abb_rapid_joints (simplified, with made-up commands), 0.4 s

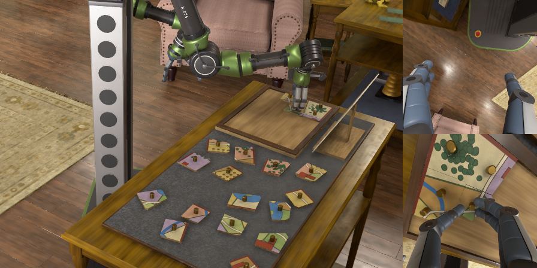R joints -2 16 87 41 -102 96, 552 -136 840, 0 0 -100, 9 -100 0, 17, tips 0 -18 145, 12 15 147, -12 16 147. L joints 0 -46 122 0 -107 0, 128 221 739, 16 0 -99, -99 0 -16, 126, tips 0 75 145, 12 -74 147, -12 -74 147. Torso joints 634. Base. Camera 217 -2001 1826, 0 85 -52, 100 3 6
T_ROB_R: MoveAbsJ [-1.7,15.5,87.4,40.9,-102.3,95.8], v10, fine, tool0;
T_ROB_R: g_MoveTo 16.8;
T_ROB_R: Set_thumb [0.0,-18.1,145.5];
T_ROB_R: Set_index [11.5,15.5,146.7];
T_ROB_R: Set_middle [-11.5,16.2,146.7];
T_ROB_L: MoveAbsJ [-0.1,-45.8,122.3,0.0,-107.2,0.0], v10, fine, tool0;
T_ROB_L: g_MoveTo 126.1;
T_ROB_L: Set_thumb [0.0,75.2,145.4];
T_ROB_L: Set_index [11.5,-74.1,146.5];
T_ROB_L: Set_middle [-11.5,-74.1,146.5];
Set_torso [633.5];
Set_base [0.0,0.0,0.0];

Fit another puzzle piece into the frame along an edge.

T_ROB_R: MoveAbsJ [1.5,9.4,102.1,42.1,-108.1,87.4], v150, fine, tool0;
T_ROB_R: g_MoveTo 15.9;
T_ROB_R: Set_thumb [0.0,-17.0,145.9];
T_ROB_R: Set_index [11.5,15.6,146.7];
T_ROB_R: Set_middle [-11.5,16.5,146.8];
T_ROB_L: MoveAbsJ [-0.2,-45.8,122.3,0.1,-107.2,0.1], v10, fine, tool0;
Set_base [-0.1,-0.2,0.0];
